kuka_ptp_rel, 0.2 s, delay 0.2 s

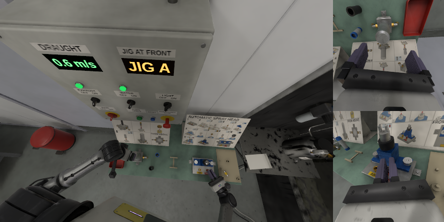R joints -19 6 20 67 112 -72 51, 273 -281 63, 71 69 -11, 70 -72 0, 7. L joints -25 40 -18 141 26 -99 41, 196 264 245, 0 0 -100, 0 100 0, 94. Torso joints 517. Base. Camera 219 20 939, 41 14 -90, 32 -95 0

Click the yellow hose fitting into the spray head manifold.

R: GRIP(17.5)
